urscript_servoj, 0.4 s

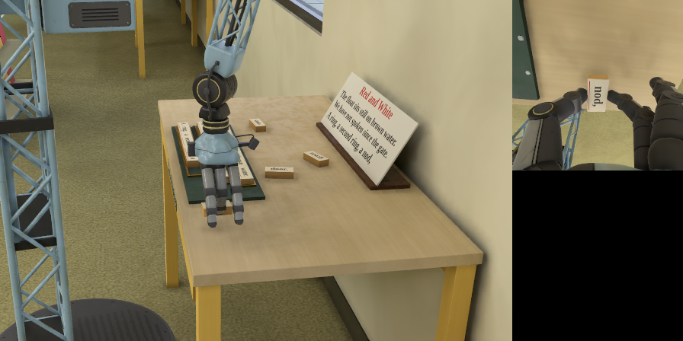R joints 45 65 -5 130 -9 -17 57, 311 -316 66, 0 -5 -100, -10 -99 5, 31, tips 0 -29 176, 30 97 175, 0 25 178, -30 95 176. Torso joints 785. Base. Camera -131 -1734 754, 33 87 -38, 94 -35 2
servoj([0.7891, 1.1322, -0.0864, 2.2728, -0.1588, -0.3007, 0.9969])
rq_move(204)
set_thumb([0.000, -0.029, 0.176])
set_index([0.030, 0.097, 0.175])
set_middle([0.000, 0.025, 0.178])
set_ring([-0.030, 0.095, 0.176])
set_torso([0.785])
set_base([0.000, 0.000, 0.0000])

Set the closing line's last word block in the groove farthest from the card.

servoj([0.5974, 1.1728, 0.0114, 2.4301, 0.0584, -0.5001, 0.3841])
rq_move(228)
set_thumb([0.000, -0.020, 0.173])
set_index([0.030, 0.095, 0.176])
set_middle([0.000, 0.012, 0.173])
set_base([0.000, 0.000, 0.0003])
